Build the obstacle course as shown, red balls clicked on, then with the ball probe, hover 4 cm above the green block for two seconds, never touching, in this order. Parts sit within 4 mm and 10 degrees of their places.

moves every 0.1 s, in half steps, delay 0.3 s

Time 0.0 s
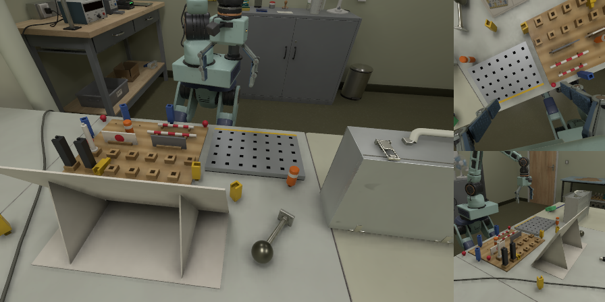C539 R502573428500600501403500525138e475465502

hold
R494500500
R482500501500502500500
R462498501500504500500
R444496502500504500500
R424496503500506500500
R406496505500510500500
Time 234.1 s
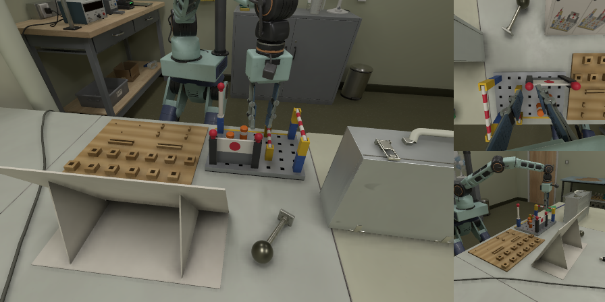C539 R526585392501600501401501485035e475506464

B541518501
B548521501
B548520501
B542517500
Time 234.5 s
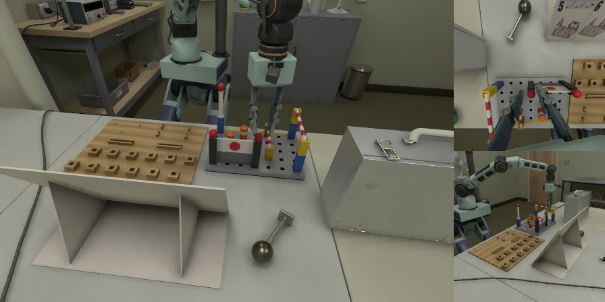C539 R527585384501600500401501485035e476506458

B530513500
B515507500
hold
hold
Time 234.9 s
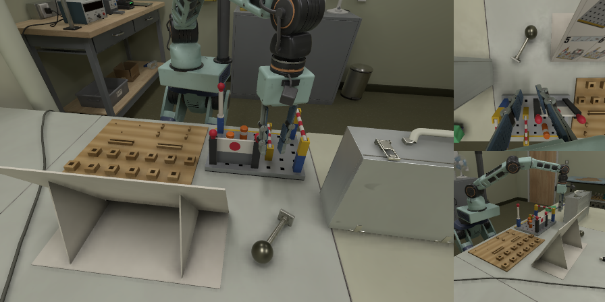C539 R530585362501600501401501485035e479506436

hold
hold
hold
R500488500
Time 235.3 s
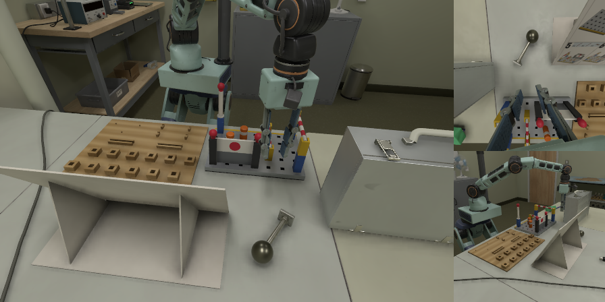C539 R531585361501600501401501484035e480506432

R500476500500498500500
R498466498502492502500
R492466497504482504500
R483480491506468504500
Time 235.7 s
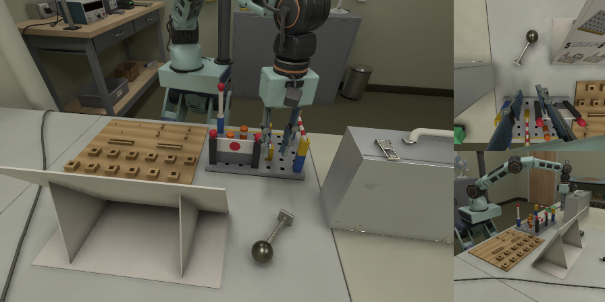C539 R531584361501600501401501484035e480506432

R477498486506458506500
R475508482503452508500
R477512484499450510500
R479512483497450510500
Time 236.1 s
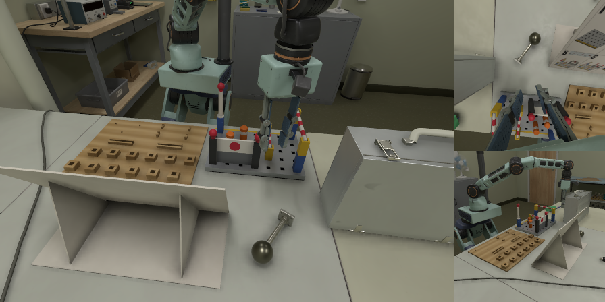C539 R529578360499600503404500471035e482508431

R483514483497450510497
R487516483497450512500
R491516485497450516496
R495518484499450518500
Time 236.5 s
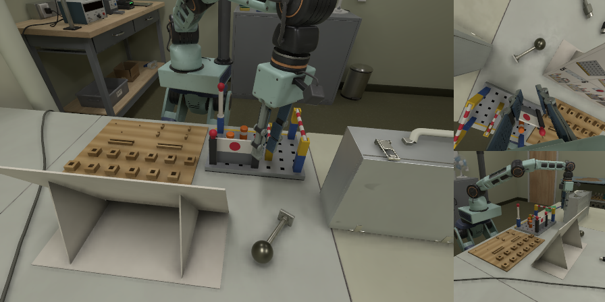C539 R523581355491600501424494435035e483512429

R497518486501452518500
R497518486503454520500
R499516488503454520497
R503518488503452520500
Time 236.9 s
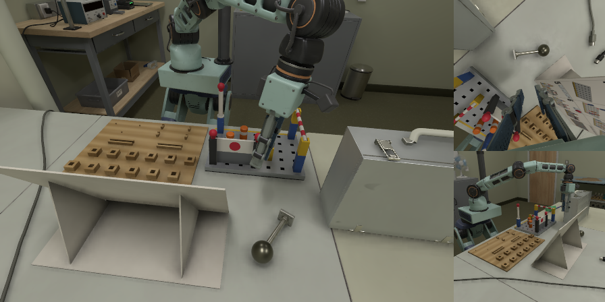C539 R522584352482598496451487414031e486515429

R503518488503452518500
R505520488501454518500
R507520487499452516500
R509518487495452514500
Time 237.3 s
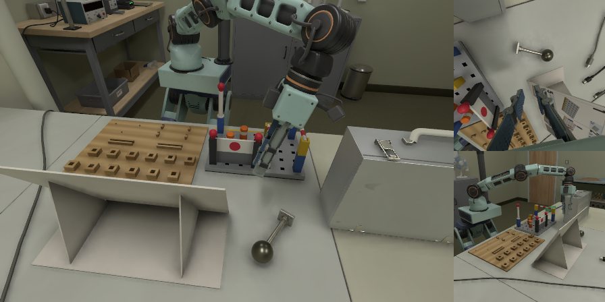C539 R521588349470595489491486401028e492520429

R509518489493452513500e480462507
R513518489493450511500e476462508
R517520489491450509500e477462510
R519520487489450509500
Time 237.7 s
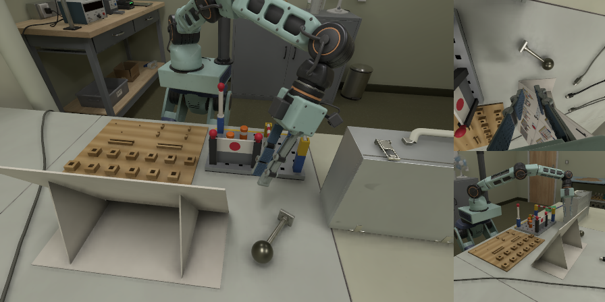C539 R523593347465590476528485405028e493517431

R521522485490452507500
R527528484492460505500
R533532482492470503500
R537540479496482500500
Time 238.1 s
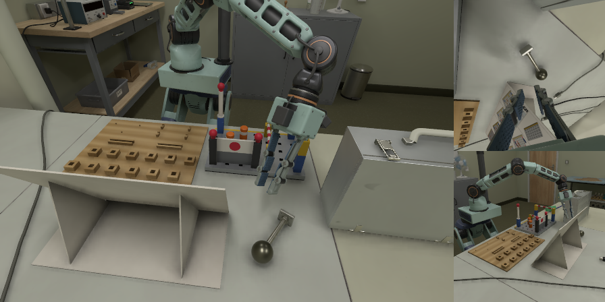C539 R526597344470586459558483420028e488510433

R533542482498494500500
R523536486
R512526493
R504516498
